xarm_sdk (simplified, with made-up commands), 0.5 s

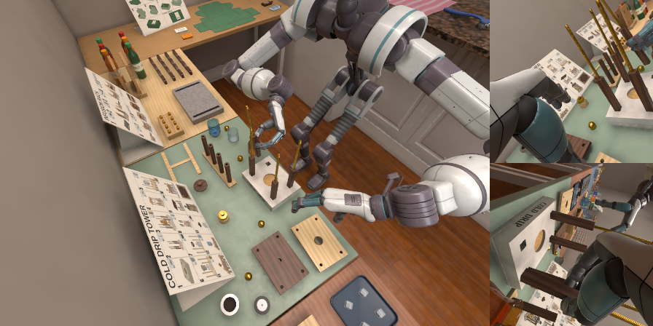R 643 105 155, 93 -3 -36, 3 100 0, 13, tips 22 40 152, 30 73 154, 6 74 154. L 681 453 179, 23 -25 -94, -63 70 -34, 119, tips 22 14 152, 30 -130 154, 6 -130 154. Base. Camera 1012 570 861, -31 -48 -82, -81 59 -4
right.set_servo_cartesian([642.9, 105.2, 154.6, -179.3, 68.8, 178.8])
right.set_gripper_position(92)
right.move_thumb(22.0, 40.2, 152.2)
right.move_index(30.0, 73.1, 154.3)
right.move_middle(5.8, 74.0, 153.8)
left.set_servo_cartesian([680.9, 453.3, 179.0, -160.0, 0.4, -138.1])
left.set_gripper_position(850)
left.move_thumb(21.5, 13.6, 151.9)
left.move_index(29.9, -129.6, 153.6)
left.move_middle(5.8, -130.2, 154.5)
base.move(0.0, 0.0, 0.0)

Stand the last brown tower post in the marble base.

right.set_servo_cartesian([609.7, 151.4, 136.0, -176.4, 78.5, 182.0])
right.set_gripper_position(1)
right.move_thumb(24.1, 55.2, 147.5)
right.move_index(29.1, 62.8, 151.1)
right.move_middle(6.0, 69.6, 152.1)
left.set_servo_cartesian([680.8, 453.4, 179.1, -159.9, 0.4, -138.1])
left.move_middle(5.8, -130.1, 154.5)
base.move(-0.1, 0.1, 0.0)
